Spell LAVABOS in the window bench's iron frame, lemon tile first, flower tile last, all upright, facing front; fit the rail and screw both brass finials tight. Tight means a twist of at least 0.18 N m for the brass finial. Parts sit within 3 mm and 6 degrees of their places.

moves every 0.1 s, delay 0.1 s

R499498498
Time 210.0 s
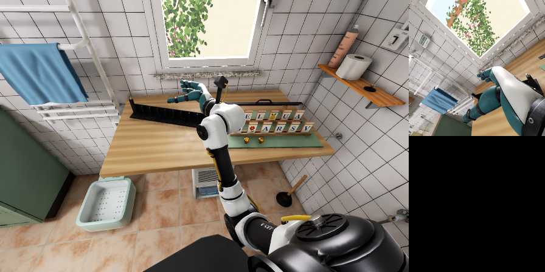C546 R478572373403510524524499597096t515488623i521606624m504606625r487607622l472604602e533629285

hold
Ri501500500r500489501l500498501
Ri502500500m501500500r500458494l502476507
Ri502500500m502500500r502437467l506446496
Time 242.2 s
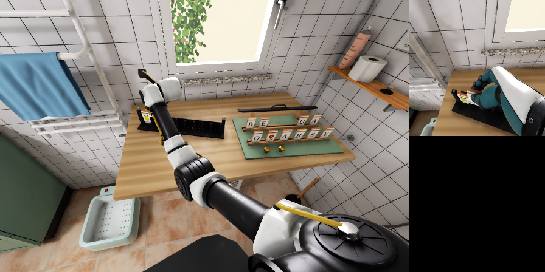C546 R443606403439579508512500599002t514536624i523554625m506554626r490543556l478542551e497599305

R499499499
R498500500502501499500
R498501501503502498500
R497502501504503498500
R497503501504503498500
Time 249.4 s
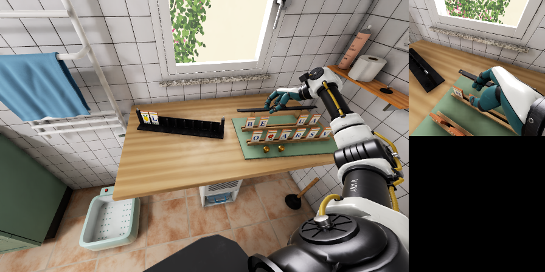C546 R577608400449585485473501596020t515529624i523564625m506564625r490541566l479539560e598577305

hold
B500500499
B497503489
B493508472
B489513456
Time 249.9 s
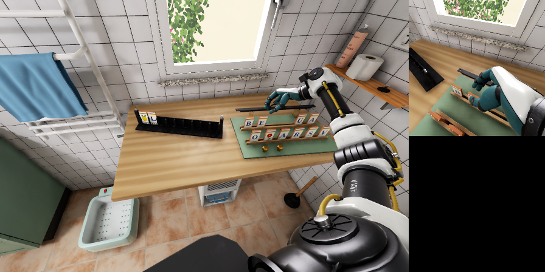C546 R577608400449585485473501596020t515529624i523564625m506564625r490541566l479539560e598577303

R499495493 B487515450
B488514455
B492509470
hold
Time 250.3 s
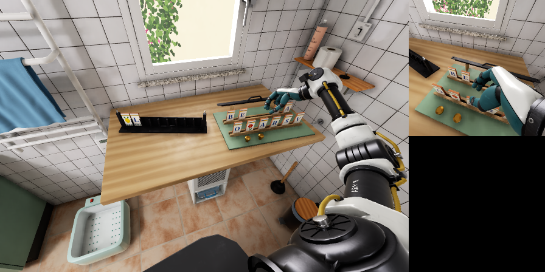C546 R577607401449585486473500596020t515529624i523564625m506564625r490541566l479539560e599577307

hold
hold
hold
hold
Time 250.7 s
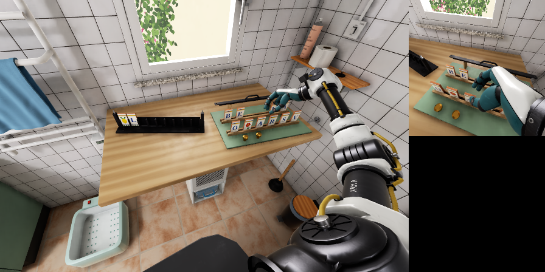C546 R577608400449585485474501596020t515529624i523564625m506564625r490541566l479539560e598577304

hold
hold
hold
hold
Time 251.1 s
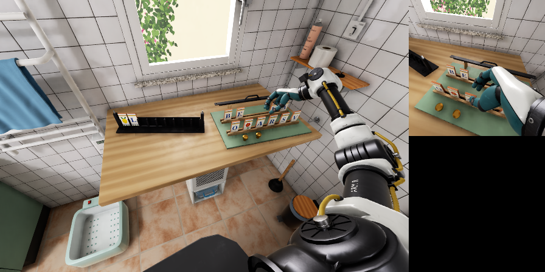C546 R577608400449585486473501596020t515529624i523564625m506564625r490541566l479539560e599577305

hold
hold
R492509500
R486520501
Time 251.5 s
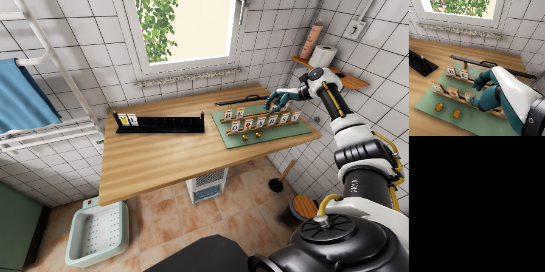C546 R577609401449585486474500596020t515529624i523564625m506564625r490541566l479539560e598577305

R486527502
R492524501t500505500i500495500m500495500
R497521499
R498519498i500495500m500495500
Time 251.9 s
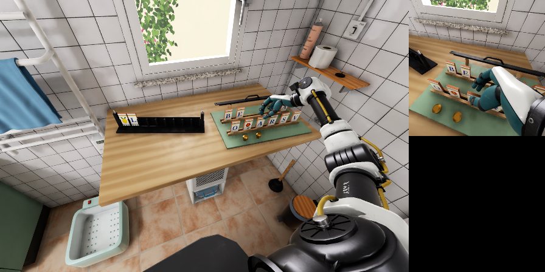C546 R573619401449585485473501596013t515533624i524561625m506561625r490541566l479539560e595583305

R500512498t500504500i500495500m500495500
R499504498t500504500i500495500m500495500
R499499498501500500500t500504500i500495500m500495500
Rt499500500i500494500m500497500
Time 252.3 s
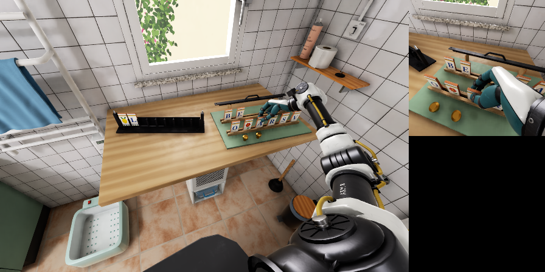C546 R573623401449585486473500596005t515536625i524556626m506556626r490541566l479539560e594584305

R500498498t500503499i500498499m500499499
Rt501510497i499497498m499497498r500500498l500500498
Rt502516495i499496498m499495497r500500497
R499486498i498495498m499494497l501500497
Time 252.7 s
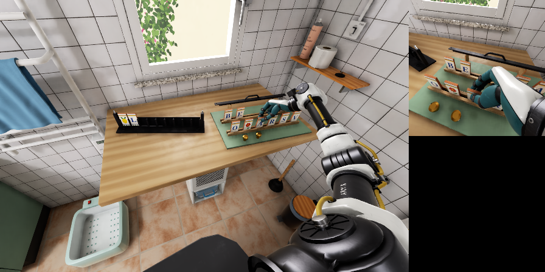C546 R573623401449585486473500596003t515537624i524555626m506555625r490541564l479539558e594584305

R499464498t501514495i498493497m500493497r500500497
R499444498i498492497m500492497r500500497l501501497
R498436498
R488443497500501500500r500500497l500500498
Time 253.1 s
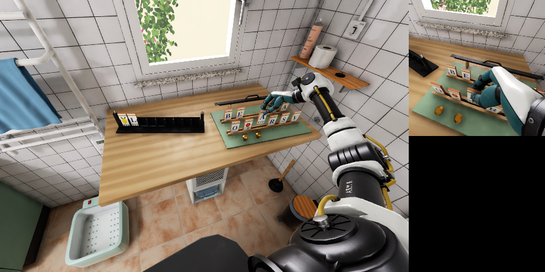C546 R573606401449585486473500596002t515538624i523555625m506555626r490541561l479540555e597578306

R471456497l500500498
R454472497500502500500
R444486497500502500500r500501498l500501498
R440495497500503500500
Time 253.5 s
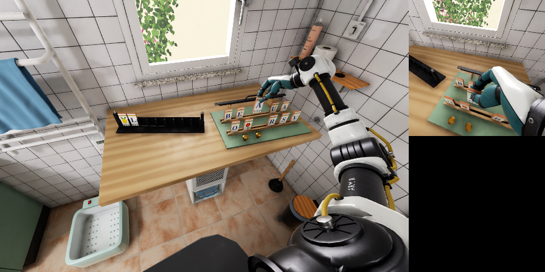C546 R558594401449585487476500597002t515537624i523555625m506555626r490541558l479540553e596579307

R438499497500503501500
R438499497500503501500r500501498l500501499
R439498497
R439498496500502500500
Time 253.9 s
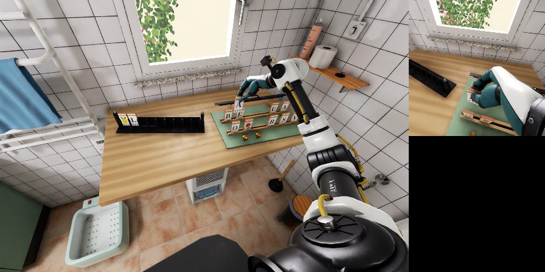C546 R535594400448585489479500598002t515537624i523555625m506555626r490542556l478541551e583590311

R438498496500503500500
R438498496500503500500
R439498497500503500500
R439498497501502500500
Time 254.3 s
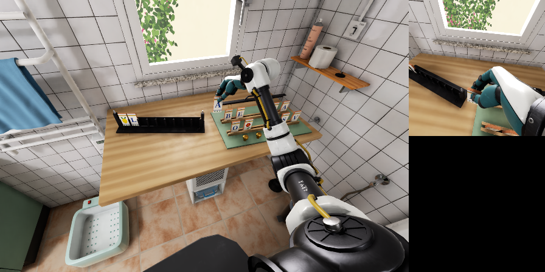C546 R512594399448585491483500599002t515537624i523555625m506554626r490542556l478542551e560601316

R439498497501502500500
R438498497500503500500
R439498497500503500500
R439498496500503500500
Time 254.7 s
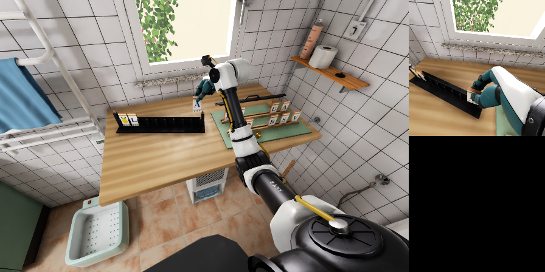C546 R489594398447584492486500599002t515537624i523555625m506555626r490542556l478542551e534604316

R440498496
R439498496500503500500
R438499497500503500500
R438498497501503500500
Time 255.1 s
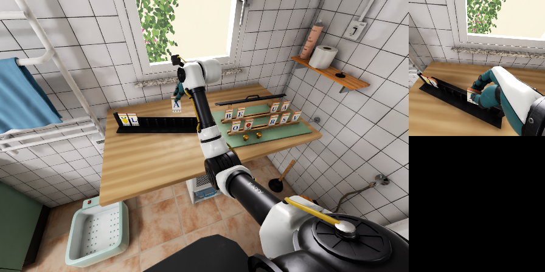C546 R466594397447584494490501599002t515537624i523555625m506554626r490542556l478542551e512601312

R439498497501503499500
R440498497501503500500
R439498496500503500500
R443502498500503500500
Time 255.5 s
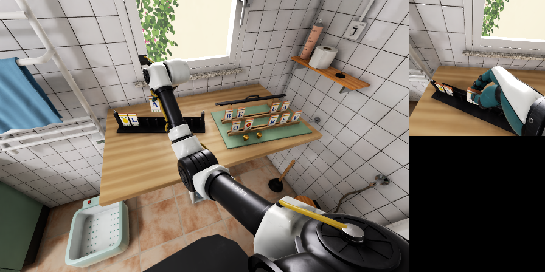C546 R443594396447585496493501600002t515537624i523555625m506554626r490542556l478542551e496593308

R449509500501503500500
R463521504
R482531507
R496529508
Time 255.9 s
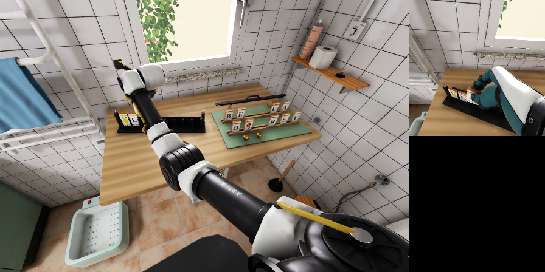C546 R428601398447585498495500600002t515538624i523555625m506554626r490542556l478542551e489587306

R502518505
hold
hold
hold
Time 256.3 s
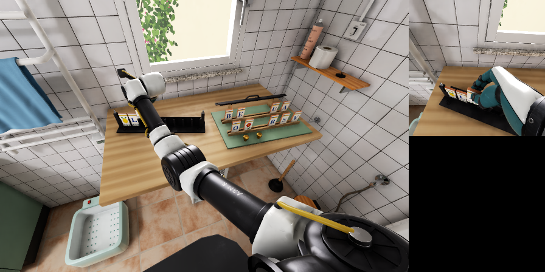C546 R428606399447585498496500600002t515538624i523555625m506554626r490542556l478542551e490588306

hold
R499500500501501499500
R498501501502501498500
R497502501503501498500
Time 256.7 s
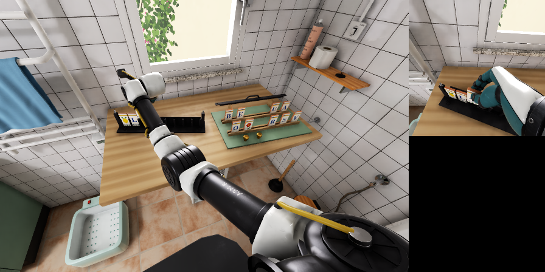C546 R428607400448585499497499600002t515538624i523555625m506554626r490542556l478542551e490588306

R497502501503500498500
R498502501503500499500
R499502501
R499503501
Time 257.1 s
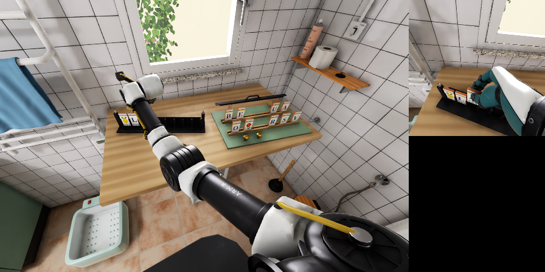C546 R427608401449586502497495600002t515538624i523555625m506554626r490542556l478542551e489588306

R500504500
R500503500
R500503499
R499502498
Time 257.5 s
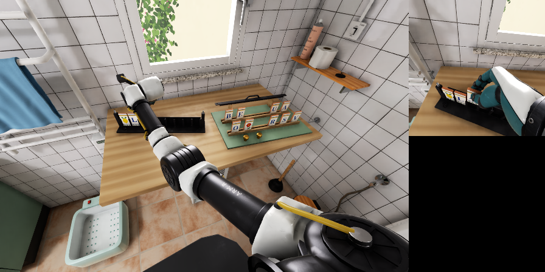C546 R427610401449586502497495600002t515538624i523555625m506554626r490542556l478542551e490588306

hold
Rm499492495r499501500
R500498498
hold
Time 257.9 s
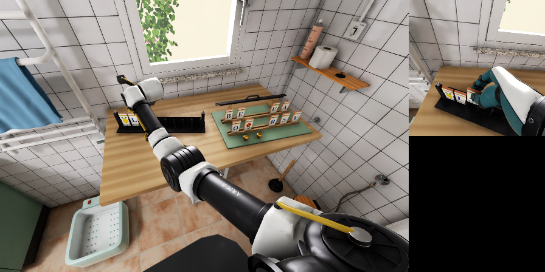C546 R427611401449586502497495600002t515537624i523555625m506554625r490543556l478542551e490588306

R500507498
R500522498
R500530498
R500524499
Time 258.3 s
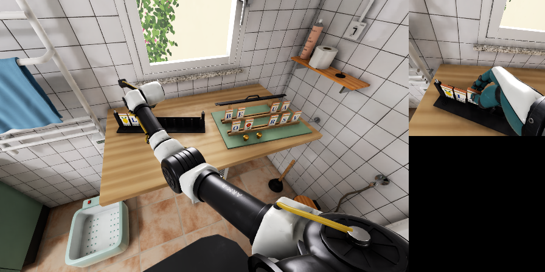C546 R427618401449586502497495600002t515537624i523555625m506554625r490543556l478542551e490590305

R500511499
R500503498
hold
R500499498
